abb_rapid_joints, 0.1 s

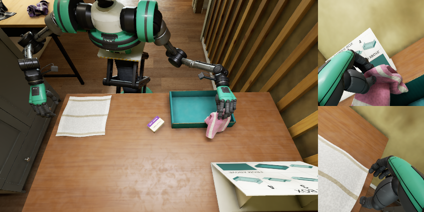R joints 36 60 -28 124 53 -71 33, 491 -203 101, 2 10 -100, 97 24 4, 59, tips 15 10 124, 21 84 125, 4 84 125, -13 84 122, -27 87 109. L joints -6 26 58 105 76 -53 -40, 421 602 119, 64 5 -77, -76 -13 -64, 2, tips 15 -44 122, 23 -61 127, 4 -61 127, -13 -54 123, -28 -53 109. Torso joints 231. Base. Camera 833 375 774, -54 -8 -84, -15 99 0
T_ROB_R: MoveAbsJ [36.2,60.3,-27.9,124.2,53.4,-70.9,33.2], vmax, fine, tool0;
T_ROB_R: g_MoveTo 59.4;
T_ROB_R: Set_thumb [15.0,9.6,124.3];
T_ROB_R: Set_index [21.3,84.4,125.4];
T_ROB_R: Set_middle [3.6,83.7,125.4];
T_ROB_R: Set_ring [-13.0,84.0,121.6];
T_ROB_R: Set_little [-27.2,86.6,109.4];
T_ROB_L: MoveAbsJ [-6.1,25.9,57.5,104.6,76.1,-53.2,-39.7], vmax, fine, tool0;
T_ROB_L: g_MoveTo 2.1;
T_ROB_L: Set_thumb [15.3,-44.3,122.0];
T_ROB_L: Set_index [22.6,-61.5,126.6];
T_ROB_L: Set_middle [3.5,-61.2,126.7];
T_ROB_L: Set_ring [-12.6,-54.0,122.7];
T_ROB_L: Set_little [-28.0,-53.5,109.1];
Set_torso [230.9];
Set_base [0.0,0.0,0.0];

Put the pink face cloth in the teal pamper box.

T_ROB_R: g_MoveTo 59.8;
T_ROB_R: Set_thumb [15.0,8.9,124.3];
T_ROB_R: Set_index [21.2,83.8,125.4];
T_ROB_R: Set_middle [3.7,83.9,125.4];
T_ROB_R: Set_ring [-13.0,84.3,121.7];
T_ROB_R: Set_little [-27.2,86.5,109.5];
T_ROB_L: MoveAbsJ [-8.0,23.7,58.9,105.8,77.4,-53.7,-41.6], vmax, fine, tool0;
T_ROB_L: g_MoveTo 0.0;
T_ROB_L: Set_thumb [21.1,-78.6,100.4];
T_ROB_L: Set_index [19.5,-33.4,114.2];
T_ROB_L: Set_middle [5.1,-45.9,119.8];
T_ROB_L: Set_ring [-12.2,-51.4,121.6];
Set_base [0.1,-0.2,0.0];
